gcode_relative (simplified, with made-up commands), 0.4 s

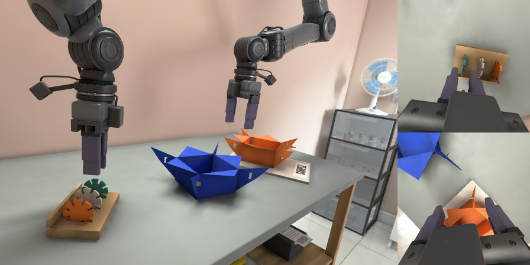R 116 -139 143, 0 0 -100, 70 -72 0, 80. L 347 228 83, 0 0 -100, -30 96 0, 24. Base. Camera 69 624 270, 21 -95 -23, -97 -24 11

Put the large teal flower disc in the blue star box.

T1 G91 G1 X0.0 Y-0.3 Z-0.2 A0.2 B0.0 C0.0 S80.2
T2 G91 G1 X0.2 Y0.3 Z-1.9
